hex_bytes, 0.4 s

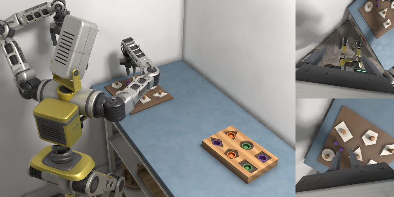R -110 1116 1832, 4 99 16, 97 0 -26, 26. L -421 837 1648, 0 100 0, 92 0 -39, 110. Base. Camera 1214, -1 58 82, 100 1 0

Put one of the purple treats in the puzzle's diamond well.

8F567596E8027FC828C49800800800800800800000800800800
